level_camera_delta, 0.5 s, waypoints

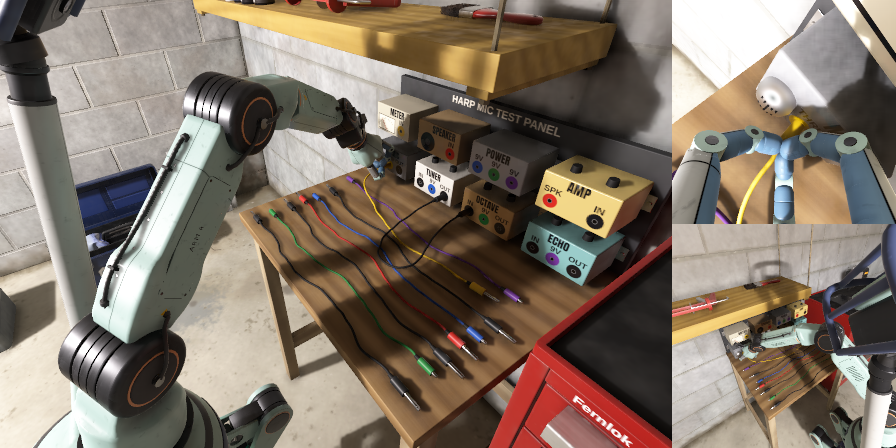R 102 499 928, 47 76 46, 76 -8 -64, 2, tips 0 -10 133, 4 3 129, -10 6 134. Base. Camera 535, -3 60 80, 100 6 0

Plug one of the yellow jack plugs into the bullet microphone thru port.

R494501495500500501507t500494500i509505503m497502498 B500500500
